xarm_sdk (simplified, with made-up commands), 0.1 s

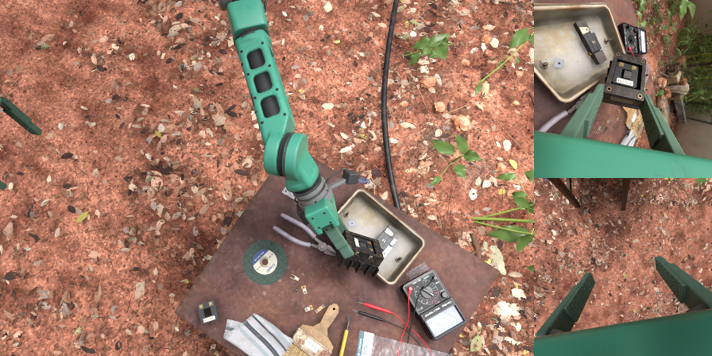R 215 -241 295, 24 14 -96, 82 -55 12, 104. L 514 305 121, 69 34 -63, 72 -25 65, 58. Base. Camera 597 112 943, -31 9 -95, 29 96 0
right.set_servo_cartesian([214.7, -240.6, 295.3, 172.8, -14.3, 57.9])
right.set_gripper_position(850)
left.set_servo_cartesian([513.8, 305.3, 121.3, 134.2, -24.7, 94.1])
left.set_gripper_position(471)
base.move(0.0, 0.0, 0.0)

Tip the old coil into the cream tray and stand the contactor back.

right.set_servo_cartesian([214.8, -240.2, 295.2, 172.8, -14.2, 57.9])
left.set_servo_cartesian([506.0, 327.7, 130.2, 129.6, -9.8, 99.0])
left.set_gripper_position(391)
base.move(0.0, 0.1, 0.0)
